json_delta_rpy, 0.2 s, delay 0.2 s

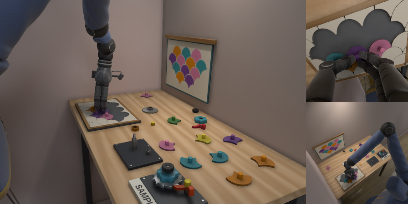R 545 101 38, -13 1 -99, -43 -90 5, 5, tips 0 -15 176, 15 14 178, -15 12 177. Base. Camera 224 -878 395, 49 81 -32, 86 -51 2

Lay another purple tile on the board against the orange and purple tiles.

{"arm": {"position": {"x": 0.0, "y": -0.7, "z": 0.6}, "rotation": {"roll": 0.0, "pitch": 0.0, "yaw": 1.5}, "grip": 0.02, "thumb": {"thumb_x": 0.0, "thumb_y": -1.5, "thumb_z": 1.0}, "index": {"index_x": 0.0, "index_y": 1.9, "index_z": 0.9}}}
